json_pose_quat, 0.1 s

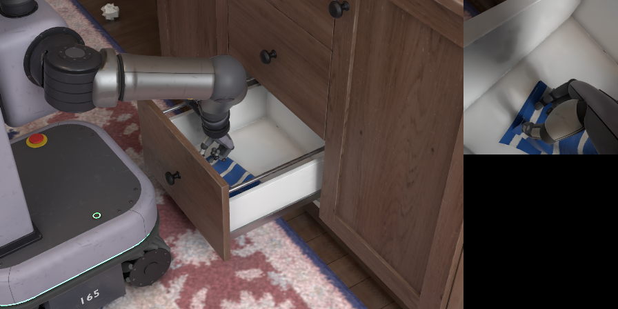R 425 -13 124, -48 20 -85, 87 -2 -49, 14, tips 13 20 105, 13 57 105, 6 36 62, -9 34 55. Camera -325 -1224 1402, 42 62 -66, 82 -58 -2
{"arm": {"position": [0.425, -0.013, 0.124], "rotation": [0.245, -0.706, -0.655, 0.113], "gripper": 0.014, "thumb": [0.013, 0.020, 0.105], "index": [0.013, 0.057, 0.105], "middle": [0.006, 0.036, 0.062], "ring": [-0.009, 0.034, 0.055]}}

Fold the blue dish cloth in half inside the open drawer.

{"arm": {"position": [0.441, -0.016, 0.123], "rotation": [0.248, -0.725, -0.636, 0.096], "gripper": 0.015, "index": [0.013, 0.059, 0.106], "middle": [0.006, 0.037, 0.063]}}
